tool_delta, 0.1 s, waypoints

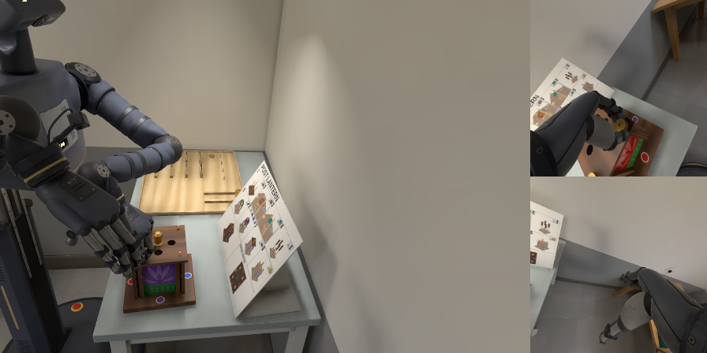R -211 400 416, 0 100 0, 96 0 -27, 96, tips 15 -12 123, 21 106 124, 4 106 125, -13 107 122, -28 104 102. L -260 647 660, 0 100 1, -95 0 33, 18, tips 15 -30 124, 24 -63 125, 6 -64 125, -10 -40 60, -21 -39 54. Base. Camera 817, 6 50 86, 99 -11 0

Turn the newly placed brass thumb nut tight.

R501500500500499499500t500500500 L499500500499500552485t501488496i499504498m500504498r500500499l500500499 B500500500
